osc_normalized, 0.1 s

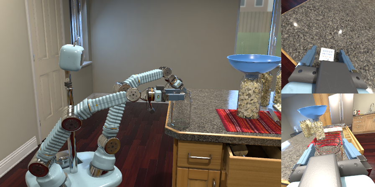R 519 345 1071, 56 83 -1, 83 -56 0, 94. L 145 764 941, 15 69 -71, 98 -22 0, 76. Camera 1384 -526 1382, -78 58 -25, 59 81 0

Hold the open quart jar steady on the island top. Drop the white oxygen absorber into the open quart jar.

[0.012, 0.017, 0.000, 0.000, 0.000, 0.000, -1.00, 0.002, 0.001, -0.015, 0.000, 0.000, 0.000, -0.62]
